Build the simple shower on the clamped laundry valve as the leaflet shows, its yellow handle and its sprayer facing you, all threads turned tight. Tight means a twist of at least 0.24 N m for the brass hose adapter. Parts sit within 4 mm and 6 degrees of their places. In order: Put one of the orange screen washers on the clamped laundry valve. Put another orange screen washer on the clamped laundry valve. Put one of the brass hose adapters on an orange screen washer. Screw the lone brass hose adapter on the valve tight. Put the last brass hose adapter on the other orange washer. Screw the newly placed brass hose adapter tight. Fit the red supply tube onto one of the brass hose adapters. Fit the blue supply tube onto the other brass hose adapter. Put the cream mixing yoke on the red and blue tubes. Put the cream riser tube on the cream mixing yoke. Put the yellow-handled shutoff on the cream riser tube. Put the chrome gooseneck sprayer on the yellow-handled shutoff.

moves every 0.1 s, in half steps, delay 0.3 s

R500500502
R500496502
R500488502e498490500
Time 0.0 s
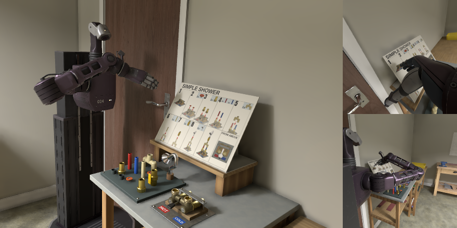C513 R475536572540558570588495453081t513490603i518589604m503590605r489590602l476588586e391541510

R501476504e500476500
R501466504e498464500
R501456504e498454500
R500446502e498448500
R500436502e500442500
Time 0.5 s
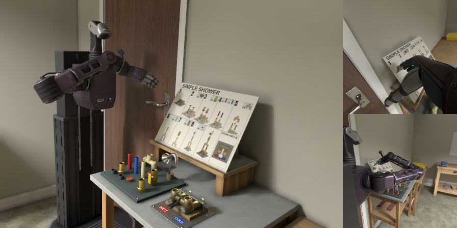C513 R475534571540558570588495453081t513490603i518589604m503590605r489590602l476588586e391539510

R500436502e500444500
R501446504e502450500
R501456504e500456500
R500456502e498454500
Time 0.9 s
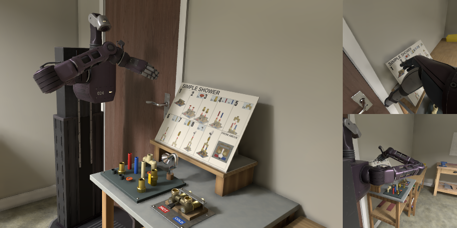C513 R475524571540558570588495453081t513490603i518589604m503590605r489590602l476588586e391529510

R500454502e496452499
R499452504e498452500
R501452504e500452500
R502448502e498450500
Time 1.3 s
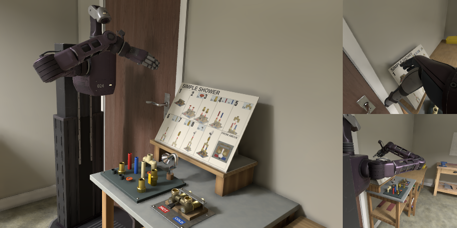C513 R475514572540558570588495453081t513490603i518589604m503590605r489590602l476588586e391519510

R502452502e498454500
R500462502e498462500
R499460504e498460500
R499454504e498454500
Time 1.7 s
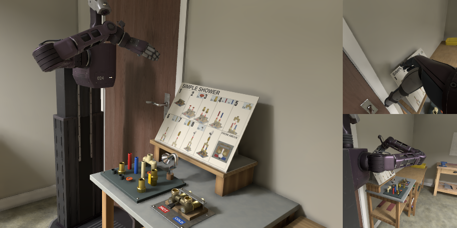C513 R475504572540558570588495453081t513490603i518589604m503590605r489590602l476588586e391509510

R499452504e498452500
R501450504e498450500
R502456502e498456500
R502464502e496462497
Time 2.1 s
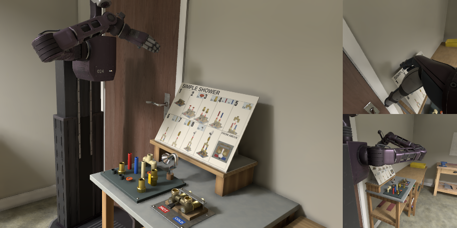C513 R475495572540558570588495453081t513490603i518589604m503590605r489590602l476588586e391501510

R500472502e494468499
R499484504
hold
hold
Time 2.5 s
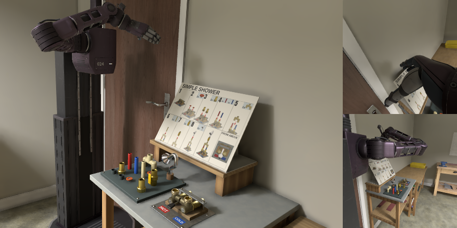C513 R475487571540558570588495453081t513490603i518589604m503590605r489590602l476588586e391492510

R502498502
hold
hold
hold
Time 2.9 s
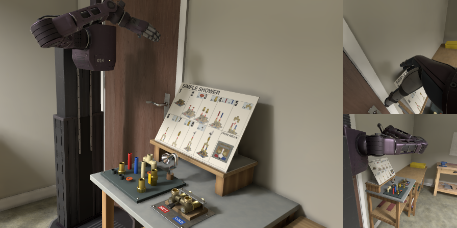C513 R475485572540558570588495453081t513490603i518589604m503590605r489590602l476588586e391490510

B500497502
B500492507
B499486512
B499481517
B499476521
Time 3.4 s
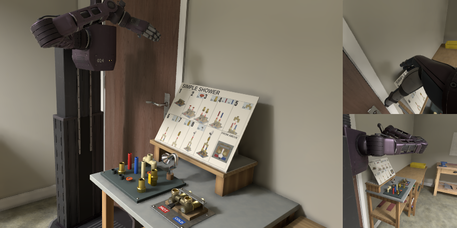C513 R475485572540559571589495454081t513490603i518589604m503590605r489590602l476588586e391490510

B499470526
B499465530
B499461534
B499456538
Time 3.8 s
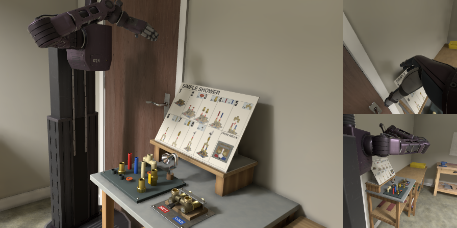C513 R472485569536558573591495458081t513490603i518589604m503590605r489590602l476588586e391490504

B499452542
B499448545
B499445548
B499443550
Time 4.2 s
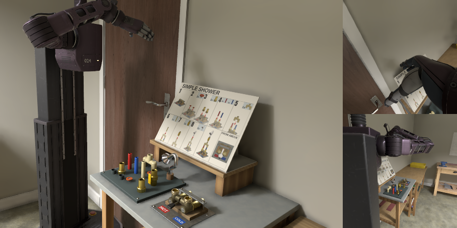C513 R468485565530558575594495467081t513490603i518589604m503590605r489590602l476588586e393490492

B500440552
B500438554
B500436555
B499436556
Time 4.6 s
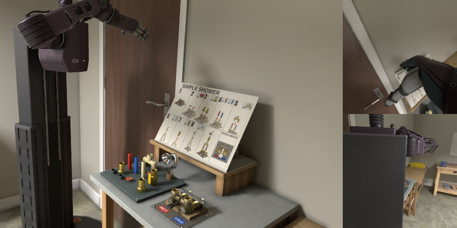C513 R460485557517558579598495482081t513490603i518589604m503590605r489590602l476588586e398490475

B499436556
B499436556
B500436556
B500437555
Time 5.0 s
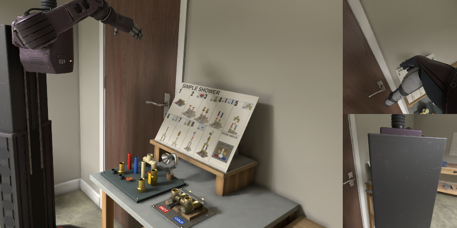C513 R455485547504558581600495498081t513490603i518589604m503590605r489590602l476588586e406490457

B500439553
B499441551
B499443550
B499447546
